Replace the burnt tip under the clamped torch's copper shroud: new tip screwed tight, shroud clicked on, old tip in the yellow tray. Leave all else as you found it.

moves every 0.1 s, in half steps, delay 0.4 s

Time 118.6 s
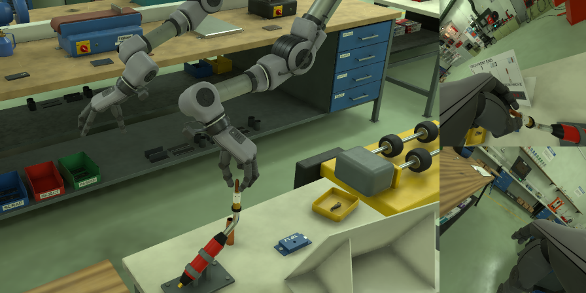C529 R414666575484599500407485467096t515488623i526605624m505606625r484606622l460602603e488584644 L511662500499600499403499524014t515467625i522439625m505439625r489460566l473462559e543597561

hold
Lt500497500i500503500m500503500
L499500498500498500500t500495500i500504500m500505500
Lt500495500i500505500
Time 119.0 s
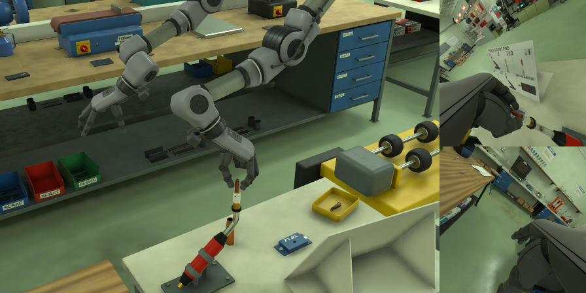C529 R415666575485599500407485467096t515488623i526605624m505606625r484606622l460602603e488584644 L511661501500600500401500511014t515467625i522439625m505439625r489460566l473462559e542595560

L499500498500502500500t500499500i500505500m500505500
Li500505500m500505500
Lm500505500
Lt501494498i500502499m500501499
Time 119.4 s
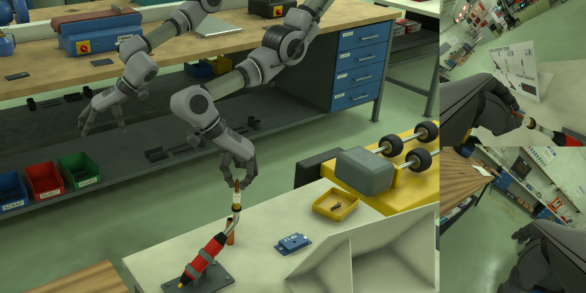C529 R414666575484599500407485467096t515488623i526605624m505606625r484606622l460602603e488584644 L511661500500600500401500510007t515464625i521442625m505443625r489460566l473462559e541595559

L498500501500508500500t501487496i500505498m500503498r500500498l500500498
L498502501500548500500t502481494i499508497m500505497r500500497
L500502500500590500500t502480493i499511496m500507496l500500497
L501502502500610500500t503480492i499512495m500508496r500500497
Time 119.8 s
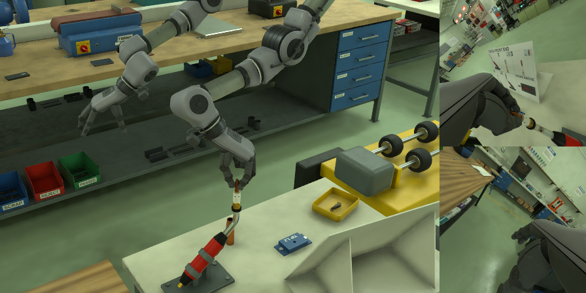C529 R415666575485599500407485467096t515488623i526605624m505606625r484606622l460602603e488584644 L511661500500600500401500511004t515465625i521445626m505447625r489460566l473462559e541595559

L503502501500614500500t503478491i499514494m500509495r500500497l500500498
L503500501498614501500t503476489i499515493m500509495l500500498
L503500501498614501500t503475488i499515493m500509495r500500497l500500498
L502500499500614500500l500500498
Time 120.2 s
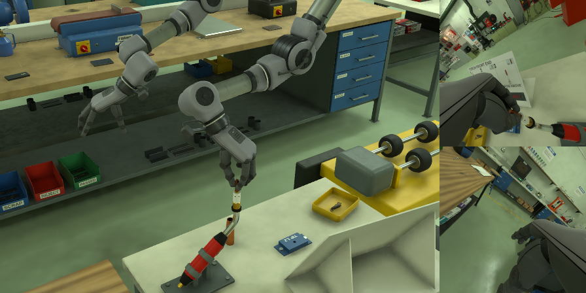C529 R414666576485599500407485467096t515488623i526605624m505606625r484606622l460602603e488583644 L511662500500600501423500563000t515461624i521445626m505448624r489460563l473462557e553608569

L504500498500614500500r500499497l500499498
L501500497499616503500
L501500497499616503500
L501500497501614502500r500499499l500499498
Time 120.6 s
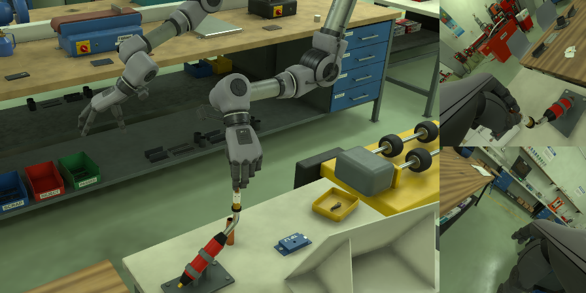C529 R415666576485599500407486467096t515488623i526605624m505606625r484606622l460602603e488583644 L511662501501600501498499600000t515460624i521445625m505449624r489460559l473462554e574617576

L499500498501614502500
L499500498501616502500
L499500498503614501500m500508496r500499499l500499499
L499500498503616501500
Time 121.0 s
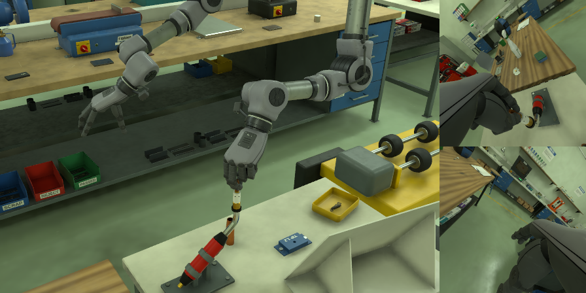C529 R415666576485599500407486467096t515488623i526605624m505606625r484606622l460602603e488584644 L511662501501600500567500574000t515461624i521445625m505449624r488459557l473461553e589618570

L497500499503616501500
L497500499503614501500
L497500499503614501500
L497500499503606501500
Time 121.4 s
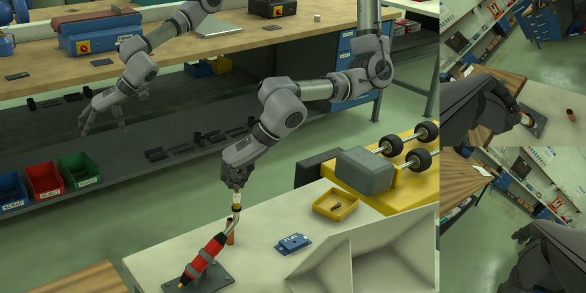C529 R415666575485599500407485467096t515488623i526605624m505606625r484606622l460602603e488584644 L511662501501600499600499496000t515460623i521445625m505449624r488458556l472460551e597611553

L496500502502596499500
L497498504502574499500t502476490i499517493m500506497
L497498504502538499500
hold
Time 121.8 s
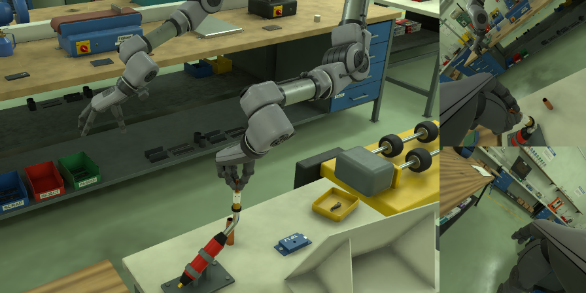C529 R415666575484599500407485467096t515488623i526605624m505606625r484606622l460602603e488584644 L511662500500600499556499417000t516460623i521444625m505450623r488457556l472460551e570598540

hold
hold
L497500504502498499500t501486494i499510496m500503498
Lt500499500i500501500m500501500
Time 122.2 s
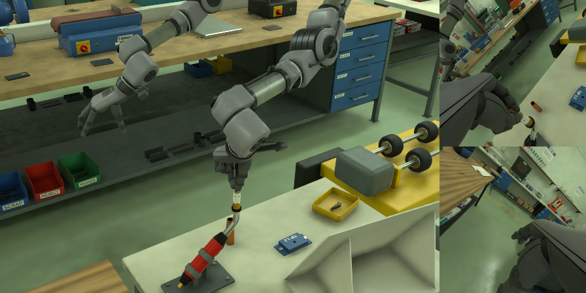C529 R415666575484599500407485467096t515488623i526605624m505606625r484606622l460602603e488584644 L511662500500600500525500403000t515460624i521445625m505451624r488457556l472460551e556589538

Lt500501500i500499500m500499500
L497500504500494500500
L500502500500462500500t500500499i500499500m500498500
L502502499500428500500i500499500m500498500
L503500501500406500500t500503499i500496499m500495500
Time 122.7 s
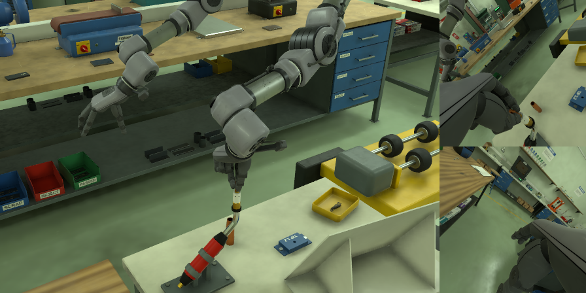C529 R415666575485599500407485467096t515488623i526605624m505606625r484606622l460602603e488584644 L511662500500600500525500403000t515462624i521444626m505450624r488457556l472460551e556589538

L501500502500394500500t500505500i501494499m500490501r500502504l500502504
L503500501501384502500t500505500m500490501r500503506l500501504
L501500502499384503500t500502500i500499500m500494501r500503507l500501505
L499500503499386503500t500500501r500501506l500501505
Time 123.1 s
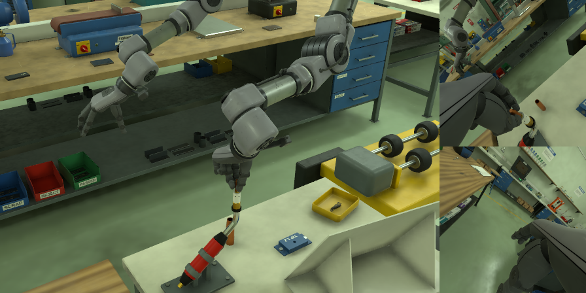C529 R415666576485599500407486467096t515488623i526605624m505606625r484606622l460602603e488584644 L511662500501600499558499419004t515464624i521442626m505448624r488457556l472460551e574600541

L499500503499382503500
L500500500498386501500r500499503l500501503
L499500498496386502500
L498500501496386500500
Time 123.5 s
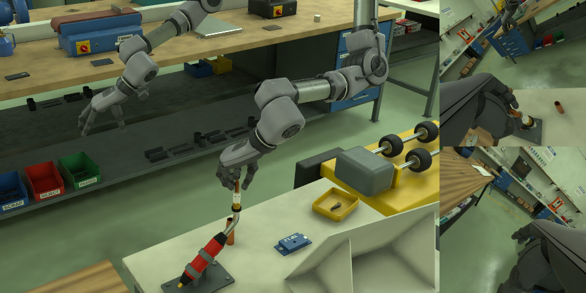C529 R415666575485599500407486467096t515488623i526605624m505606625r484606622l460602603e488583644 L511662500502600500600498491016t515468624i522437625m505438625r489461562l473461555e596610551

L498500501497386499500
L497498499499382498500
L497500499499382498500
L497500499498386496500
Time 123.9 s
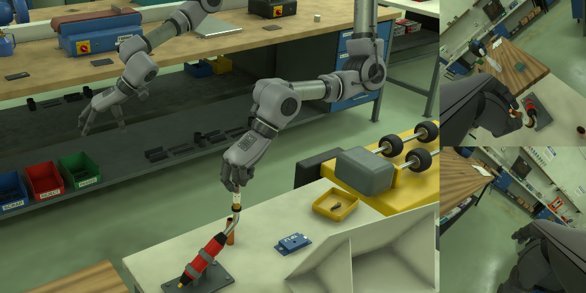C529 R415666576485599500407485467096t515488623i526605624m505606625r484606622l460602603e488584644 L512662501500600501572499570014t515468625i522438625m505438625r489460566l473462559e592618569

L496500500498384496500
L496498500498384496500
L497498499499386498500
L499498498501382497500
